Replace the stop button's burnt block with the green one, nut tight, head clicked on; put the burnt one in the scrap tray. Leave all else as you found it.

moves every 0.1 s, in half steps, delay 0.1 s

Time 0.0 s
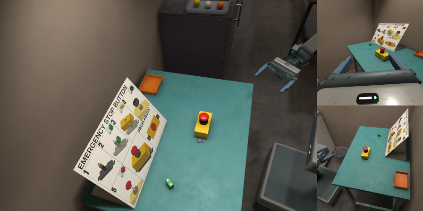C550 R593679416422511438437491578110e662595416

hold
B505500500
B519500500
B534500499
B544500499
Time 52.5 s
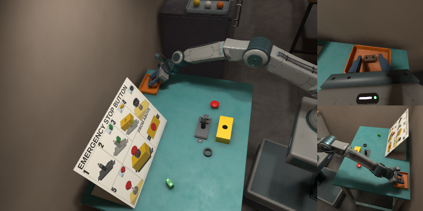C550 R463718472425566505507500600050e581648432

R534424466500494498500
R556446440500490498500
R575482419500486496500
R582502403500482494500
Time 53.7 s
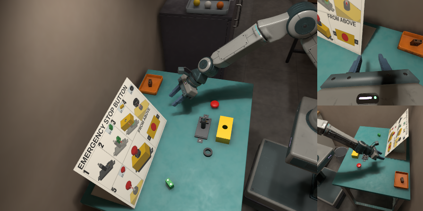C550 R493704419431570485478500598050e606611422

R492504372500482496500
R490504374502482496500
R488502372502482496500
R488500372500484496500
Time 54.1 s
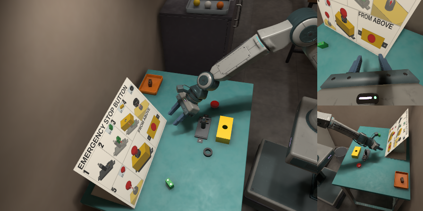C550 R492705393435572477466500594050e602610409

R488502372500484496500
R488504372502484498500
R488504372502484498500
R488502374502484498500
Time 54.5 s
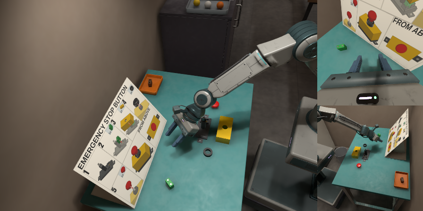C550 R490706366440574470455500589050e598612394

R488502374502484496500e482528433
R488502376502484496500e482532435
R491506388502486498500e484532439
R493518422500490500500e483528459
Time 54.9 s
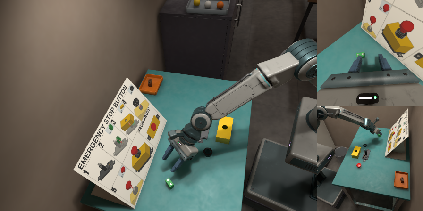C550 R487706340446576464445500583050e594618379

R496528462500494500500
R498522492
hold
hold
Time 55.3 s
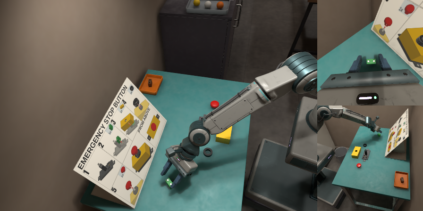C550 R486711329448577462441500580050e591623373

hold
hold
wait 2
R498516502500502500500
R496530502
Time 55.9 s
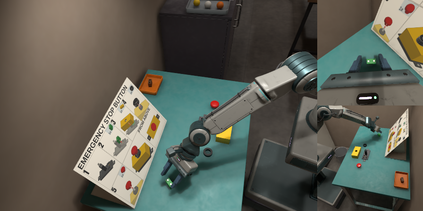C550 R486711329448577462441500580050e591623373

R496540502500502500500
R498536500
R500522500
hold
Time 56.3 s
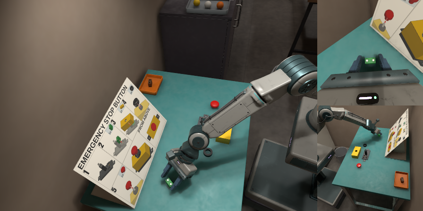C550 R486718330448577463442500581050e589626374

hold
R500500500500500500460
R500500500500500500460
R500500500500500500467
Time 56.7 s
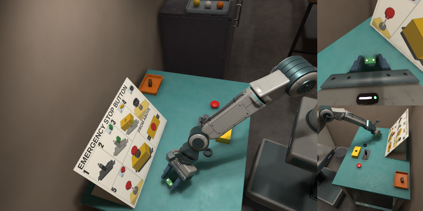C550 R486719330448577463442500581033e588626374

hold
R502496500
R502476500
R502454500
R500438500
